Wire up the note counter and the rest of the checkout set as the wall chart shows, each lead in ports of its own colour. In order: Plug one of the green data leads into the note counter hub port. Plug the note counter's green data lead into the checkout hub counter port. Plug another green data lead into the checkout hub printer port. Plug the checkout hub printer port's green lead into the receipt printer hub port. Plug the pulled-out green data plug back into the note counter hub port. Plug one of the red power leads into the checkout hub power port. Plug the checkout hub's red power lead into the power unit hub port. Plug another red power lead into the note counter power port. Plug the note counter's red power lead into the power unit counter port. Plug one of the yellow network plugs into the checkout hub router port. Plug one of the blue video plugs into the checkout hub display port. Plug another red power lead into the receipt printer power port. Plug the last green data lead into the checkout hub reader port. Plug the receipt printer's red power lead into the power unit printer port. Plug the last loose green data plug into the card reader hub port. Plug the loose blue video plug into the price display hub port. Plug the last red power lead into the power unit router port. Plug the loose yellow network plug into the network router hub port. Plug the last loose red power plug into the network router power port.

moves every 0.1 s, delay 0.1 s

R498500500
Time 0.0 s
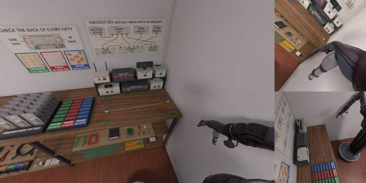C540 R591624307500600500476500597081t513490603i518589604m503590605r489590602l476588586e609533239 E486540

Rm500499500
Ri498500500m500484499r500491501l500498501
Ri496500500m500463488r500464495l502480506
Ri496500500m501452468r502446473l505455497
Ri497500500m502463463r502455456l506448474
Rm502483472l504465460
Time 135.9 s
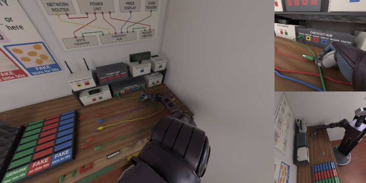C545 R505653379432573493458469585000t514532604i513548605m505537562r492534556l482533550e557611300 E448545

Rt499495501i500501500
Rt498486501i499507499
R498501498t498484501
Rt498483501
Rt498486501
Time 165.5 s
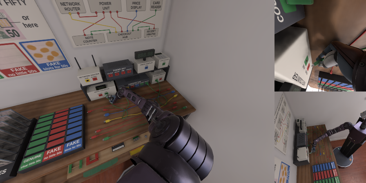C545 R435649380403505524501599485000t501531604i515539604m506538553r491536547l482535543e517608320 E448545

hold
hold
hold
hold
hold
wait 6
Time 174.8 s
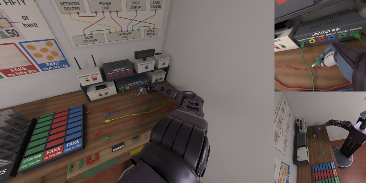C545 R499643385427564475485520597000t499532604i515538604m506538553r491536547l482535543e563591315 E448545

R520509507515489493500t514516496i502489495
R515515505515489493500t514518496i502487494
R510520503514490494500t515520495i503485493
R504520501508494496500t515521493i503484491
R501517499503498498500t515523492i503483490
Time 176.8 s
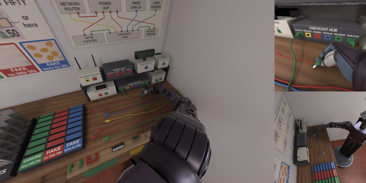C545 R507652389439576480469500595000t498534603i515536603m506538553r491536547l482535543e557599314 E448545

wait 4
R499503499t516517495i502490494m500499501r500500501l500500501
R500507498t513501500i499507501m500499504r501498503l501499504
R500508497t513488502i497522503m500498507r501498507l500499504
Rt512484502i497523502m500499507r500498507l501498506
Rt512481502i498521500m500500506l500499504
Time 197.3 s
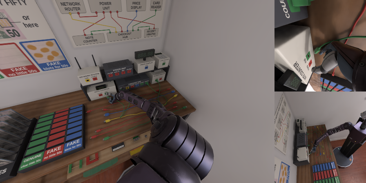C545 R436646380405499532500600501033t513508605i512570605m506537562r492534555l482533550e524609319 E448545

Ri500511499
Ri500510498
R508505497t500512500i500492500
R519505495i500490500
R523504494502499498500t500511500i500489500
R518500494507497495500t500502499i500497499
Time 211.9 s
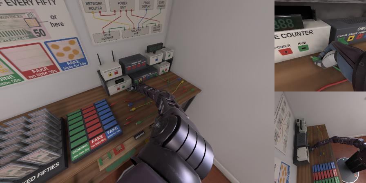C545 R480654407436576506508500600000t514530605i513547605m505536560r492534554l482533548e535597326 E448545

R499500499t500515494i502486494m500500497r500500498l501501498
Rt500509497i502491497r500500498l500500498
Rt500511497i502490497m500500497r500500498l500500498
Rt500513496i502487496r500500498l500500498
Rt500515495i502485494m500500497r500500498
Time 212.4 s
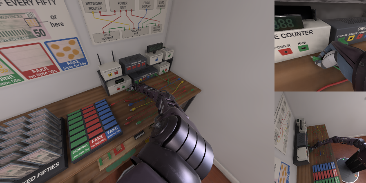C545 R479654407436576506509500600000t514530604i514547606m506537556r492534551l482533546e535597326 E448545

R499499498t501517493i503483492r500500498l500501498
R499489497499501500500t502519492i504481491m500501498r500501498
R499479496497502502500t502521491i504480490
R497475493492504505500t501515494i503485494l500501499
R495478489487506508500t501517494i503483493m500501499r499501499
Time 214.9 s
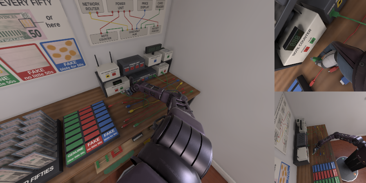C545 R468639384409540493526569567000t512530605i513548606m506538552r491536547l482535543e551594325 E448545

B493451502
B493454502
B494462502
B496473501
B498486501
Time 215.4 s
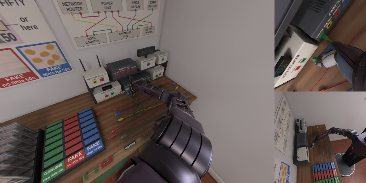C545 R467639383409540493525570567000t512530605i513548606m506538552r491536547l482535543e549594322 E448545

R497499497
hold
hold
hold
hold
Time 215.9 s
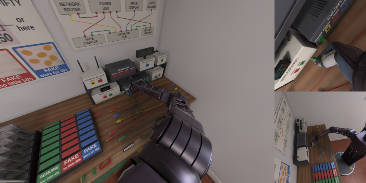C545 R468639383409540493526569567000t512530605i513548606m506538552r491536547l482535543e549594323 E448545

hold
hold
hold
hold
R499499498499501501500
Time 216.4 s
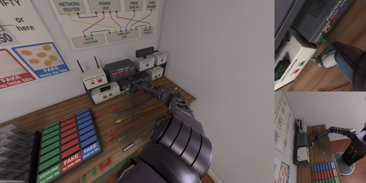C545 R468639383409540493526569567000t512530605i513548606m506538552r491536547l482535543e549594323 E448545

R494497492494503504500
R488496485488506507500
R484495482485508509500
R483494482485508509500
R484494482485507509500
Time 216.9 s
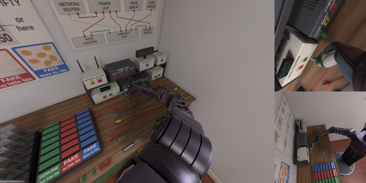C545 R462637378405529496523582552000t512530605i513548606m506538552r491536547l482535543e548597321 E448545

R484495482485507509500
R483497482484508510500
R482501485484508510500
R483509493485508510500
R485516501485508509500
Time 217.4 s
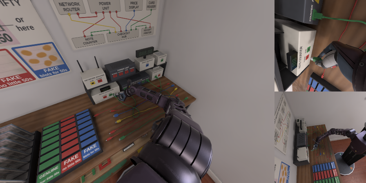C545 R454636370401512504513596524000t512530605i513548606m506538552r491536547l482535543e544603318 E448545

R488519506485508509500
R490520508486507509500t501512496i502488495
R492519509490505506500t502514495i503485494
R493516509495503503500t502516494i503484493
R496510505t502514496i502486495
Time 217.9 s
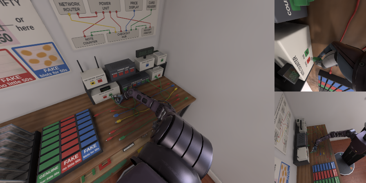C545 R448645375401500514500600501000t512530604i514547606m506538552r491536547l482535543e533610316 E448545

Rt502510497i501489496
hold
hold
hold
hold
R500499499
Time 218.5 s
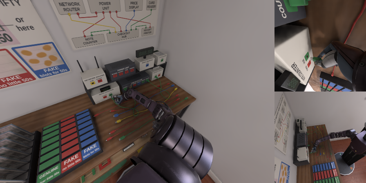C545 R448647376401500515500600500000t512530605i514548606m506538552r491536547l482535543e532610316 E448545

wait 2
R498500502497501500500
R497501505495501501500
R496501505496500501500
R496500505
R497499504
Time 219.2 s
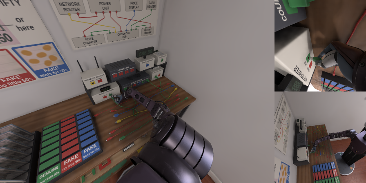C545 R447647378401499515499600495000t512530605i514548606m506538552r491536547l482535543e528609317 E448545

R497499503
R498499502
R498499502
hold
R498498502t502513496i502486495
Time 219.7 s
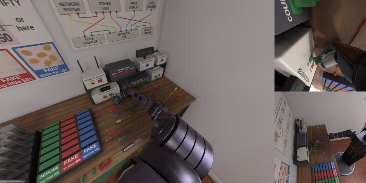C545 R446647380401500515499600495000t511530605i513548606m506538552r491536547l482535543e526609319 E448545

Rt503515495i503484494
R499497502t503517494i503482493
Rt505518493i504480491
Rt505519492i502478489
Rt506520492i501477489
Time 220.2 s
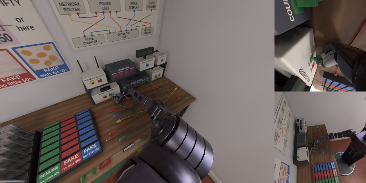C545 R445647380401500515499600495000t508533604i515548606m506538552r491536547l482535543e525608319 E448545

Rt506514495i502483493
Rt507509497i502489496
R500499498
R502499496
R503499494
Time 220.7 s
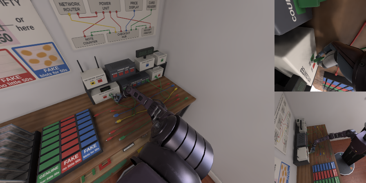C545 R445647380401500515499600495000t507531604i515546606m506538552r491536547l482535543e526608318 E448545

R504499494
R504499493501500500500
R505500491504500499500
R504500492505500499500
R502500495
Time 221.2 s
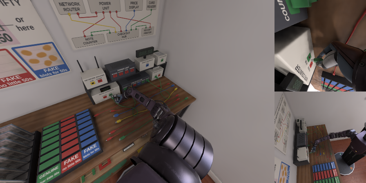C545 R448647377401500515500600498000t508530604i514546606m506538552r491536547l482535543e531610316 E448545

hold
hold
hold
R498501500497501502500
R497502501493502504500
R497503502492502504500
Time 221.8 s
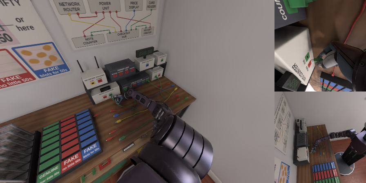C545 R447647376401499516498600497000t508530604i514546606m506538552r491536547l482535543e530610316 E448545

R497503502492502504500
R498502500495502503500
R499501499498501501500t505512497i501488496
Rt506514496i502486495
Rt506516495i503484493
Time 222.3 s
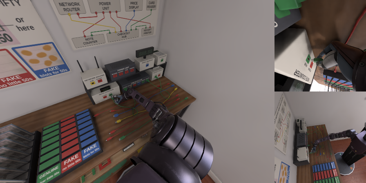C545 R447648378402496519493599487000t508530604i513547606m506538552r491536547l482535543e527610316 E448545

Rt506518494i503481492
Rt506520492i503480490
Rt507522492i502479490
Rt507521491i502479489
hold
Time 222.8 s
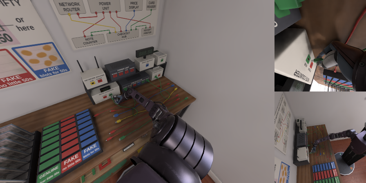C545 R447648377402496519493599487000t506531604i514545606m506538552r491536547l482535543e527610317 E448545

hold
R502499501
R504497505
R506496508
R507495508t510515496i502486494
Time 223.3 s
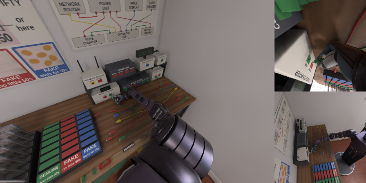C545 R448647379402496519493599487000t503532603i514544605m506538552r491536547l482535543e527610317 E448545

R505495507t510509498i501492497
R501497505
R497499504
R496500503i501490496
R497500502
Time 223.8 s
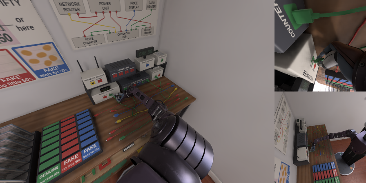C545 R449646382402495519493599487000t505531603i514546606m506538552r492536547l482535543e525608319 E448545

R498499501
R497499499t508511498i500489496
R496499497t508513497i500487495
R495500495t509515495i501484493
R494500495t510517494i503482492
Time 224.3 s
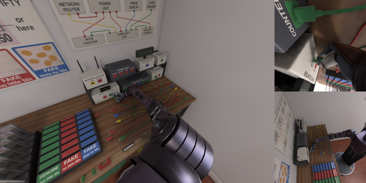C545 R448646382402495519493599487000t505531604i514546606m506538552r492536547l482535543e524608319 E448545

R494500495t510519493i504481491
R494499496t509513496i502486494
R496499497t509510498i502489496
hold
R499499499
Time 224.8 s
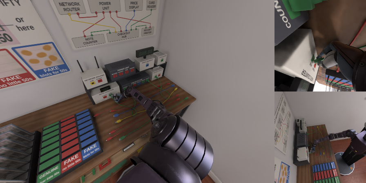C545 R445647381402495519493599487000t505532604i515545606m506538552r492536547l482535543e524609318 E448545

R499499500
hold
Rt509512497i502488496
Rt509515495i502485494
Rt509517495i502483493
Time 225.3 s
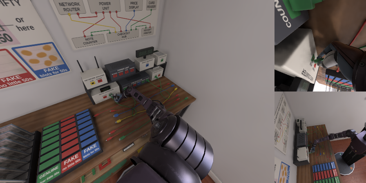C545 R445646381402495519493599487000t505531604i515545606m506538552r492536547l482535543e524609318 E448545

R500499498t510519493i503480491
R501499496t510517494i503483492
R503500494t509515496i501485494
R504500493t509511497i501489496
R503500493502499499500
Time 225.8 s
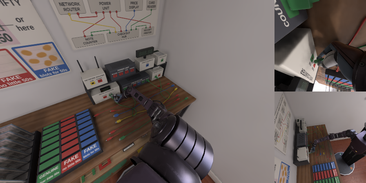C545 R446647379402496519493599487000t504531604i514545606m506538552r492536547l482535543e526610317 E448545

R503499494505498497500
R503499495508497496500
R503499495509497495500
R502500495507498496500
R501499497504499498500
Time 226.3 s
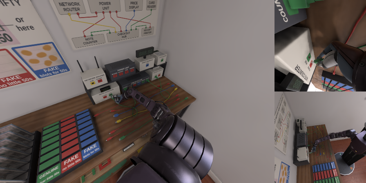C545 R448647377401500515500600498000t504531604i514545606m506538552r492536547l482535543e531610316 E448545

R500499499
hold
hold
hold
hold
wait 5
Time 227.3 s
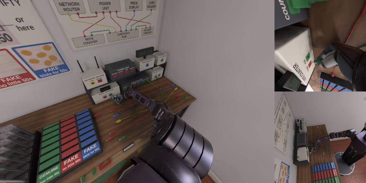C545 R448647377401500515500600500000t504531604i514545606m506538552r492536547l482535543e531610316 E448545

hold
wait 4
R502499495508501498500e511499498
R505499492515501497500
R506499489519501496500
R506499490519502496500t509514496i503486494
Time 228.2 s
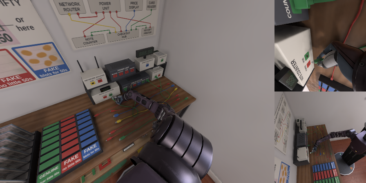C545 R449647374401502516505598517000t505531604i514545606m506538552r492536547l482535543e537610314 E448545

R506499491519502496500t509513497i502487495
R507498493519502496500t509515496i502485494
R508498494519502496500t508512497i499490496
R509499496519502496500
R509499498519502496500t509515496i503486495
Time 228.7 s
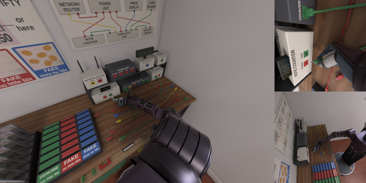C545 R454646371402503520513586549000t505530604i514545606m506538552r492536547l482535543e543614306 E448545

R508498500519502496500t509517495i503484494
R508498501519502496500t509519494i502482492
R507499501519502496500t508516495i500484493
R507500502519503496500t509515496i502486495
R507500502519503496500t510514496i502487495
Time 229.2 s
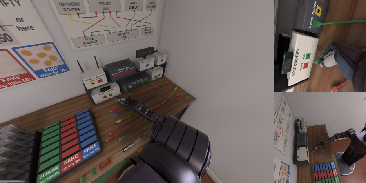C545 R458646372403503525521563575000t504531604i514544606m506538552r492536547l482535543e541621296 E448545

R507501502519502495500
R507502503518502495500t510517495i503485494
R507503504515503494500t510521494i503484493
R507503503510505492500t511524493i503482492
R506503503504507489500t512526492i504481491
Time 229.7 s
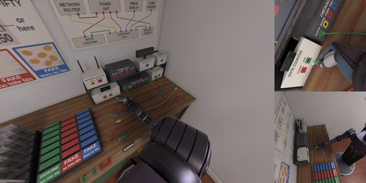C545 R462646375405507531531537588000t502531604i515541605m506538552r492536547l482535543e536626288 E448545

R505502503499508486500t513527490i504479489e489506492
R503500503496509485500t513524493i503482491e488504496
R503500503495510484500t514517497i502489495
R502502502495510484500t515512498i501494497
R501503501496510484500t511508498i500501500
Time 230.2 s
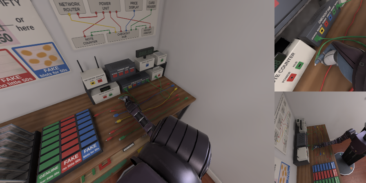C545 R465648376417534544554530579000t506543602i517527599m506539552r492536547l482535543e529629285 E448545

R500504501496510484500t508510497i500499500
R500504501495509484500t506493503i497515507m500499502r500500502l500499501e480500504
R499502500497506490500m500498505r500499504l501498504e488499505
R499500500499502496500m500498507r500498506l501498505
R500500499m500498507r500499506l501499505
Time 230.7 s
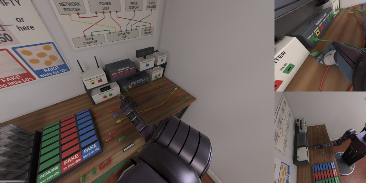C545 R466650377432553551568521570000t506540603i515535603m506537556r492535550l482533546e521629285 E448545

R500500499500500500500
Rm500500503r500500503l500500502
Rm500500502
Ri499507502l500500501
hold
Ri500507502m500500501
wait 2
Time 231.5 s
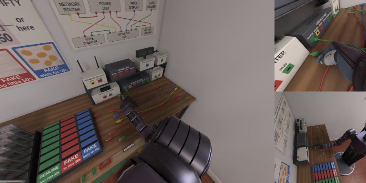C545 R466650377432553551568522570000t507539603i516535603m506536562r492534555l482533550e521629285 E448545

Rt505497501
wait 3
Ri500507503
hold
hold
Rt504497501
Rt504498501i501505502
Rt503491502i500511503
Rt503478503i499524504
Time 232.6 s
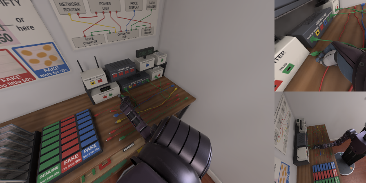C545 R466650377432553551568522570000t508539603i517539604m506536562r492534555l482533550e521629285 E448545

Rt502470502i500529503
Rt502475500i499529500
Ri498520498
Ri498508497
Rt501498500
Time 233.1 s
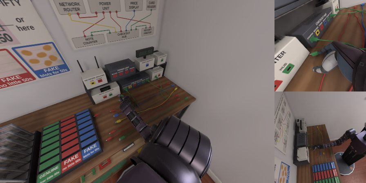C545 R466650377432553551568522570033t511508604i514572606m506536562r492534555l482533550e521629285 E448545

Ri499499499
Rt501500500
hold
Rt501500500i499500500
Rt501500500
R499499500500500499500t501506500i499494500
R498497506499500494500t501502500i500498500
R496495513498500489500t501509499i501491499m500500499r500500499l500500499
R494493517498500485500t500504500i500495500m499500500r500500501l500499500
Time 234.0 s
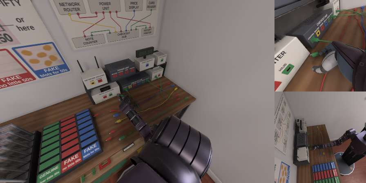C545 R465649380436559550570517569027t513511604i513566605m506536562r492534555l482533550e518628289 E448545

R493493519497500484500t500504500i500495500
R493495518497500483500t500503500i500497500m500500501r500500501l500500501
R494499517498500484500t500503500i500497500
R496506510498500489500t500501500i500499500
R499510503499500495500t500508499i500491499m500500499r500500498l500500499
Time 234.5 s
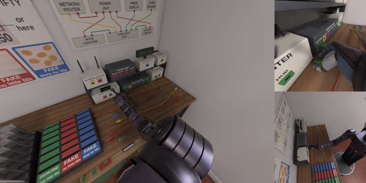C545 R463649389454576547572501569019t513517604i513560605m505536563r492534556l482533550e510622300 E448545

R499507497500500498500t500502500i500499500m500501500r500500499l501500500
R498502493t500507499i500493499m500500499l500500499
R497500492t500498501i500503501m500500501r500500501l500500501
R497500492
R497499493
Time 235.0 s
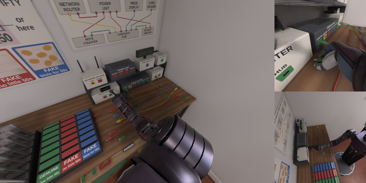C545 R462651386456577547572500569014t513520604i513558606m505536562r492534555l482533550e509623298 E448545

R497499493
R497500492
R497500492
R497499492
R497500493e502501499
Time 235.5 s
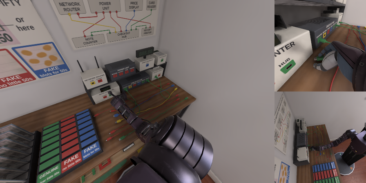C545 R460651383456576547572500569016t513519605i513559606m505536563r492534556l482533550e509624296 E448545

R497500493
R498499493
R501494494500497500500i499501499
R506490497500494500500
R516489501500490500500
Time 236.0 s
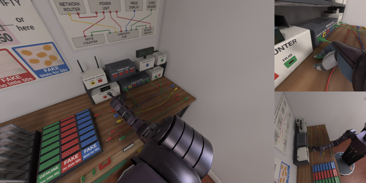C545 R461649380454577545570500572016t513519605i513560605m505536563r492534556l482533550e512625295 E448545

R523491502500488500500
R523493502500489500500
R519496502500491500500
R510498501500495500500
hold
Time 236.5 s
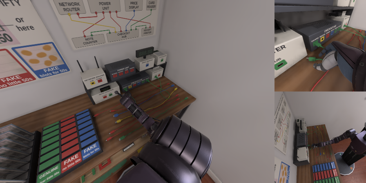C545 R470647381447577536557500582017t513519605i512560605m505536563r492534556l482533551e526624296 E448545

hold
hold
R495500504499503499500
R489501509499506498500
R485502512498507498500
